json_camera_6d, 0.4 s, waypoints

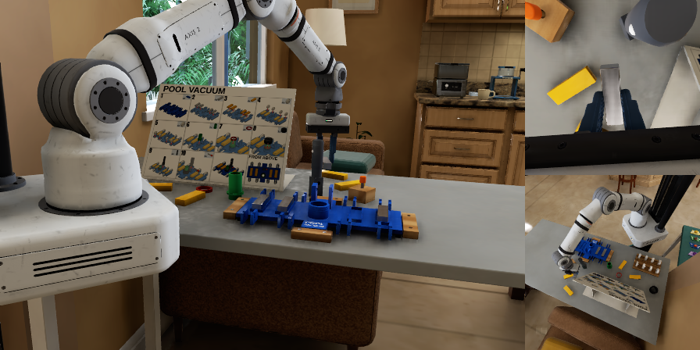R 172 -46 1277, -2 97 25, -100 -1 -3, 22. Base. Camera 1169, 2 -97 -24
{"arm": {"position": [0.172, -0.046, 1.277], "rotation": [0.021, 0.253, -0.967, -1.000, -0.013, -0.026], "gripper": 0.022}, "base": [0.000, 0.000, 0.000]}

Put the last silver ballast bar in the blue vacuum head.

{"arm": {"position": [0.209, -0.053, 1.188], "rotation": [-0.068, 0.246, -0.967, -0.997, -0.041, 0.060], "gripper": 0.010}, "base": [0.000, 0.000, 0.000]}
